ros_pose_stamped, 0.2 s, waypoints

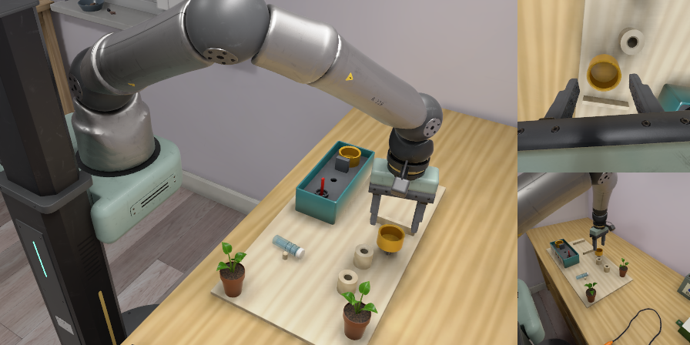R 214 -518 96, 0 0 -100, -27 96 0, 64. Camera -506 -671 722, 68 43 -60, 53 -85 0
pose: {position: {x: 0.2143, y: -0.5183, z: 0.0959}, orientation: {x: -0.135, y: 0.991, z: -0.001, w: 0.000}}
gripper: {position: 0.0636}

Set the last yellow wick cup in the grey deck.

pose: {position: {x: 0.2140, y: -0.5184, z: 0.0763}, orientation: {x: -0.135, y: 0.991, z: -0.001, w: 0.001}}
gripper: {position: 0.0606}
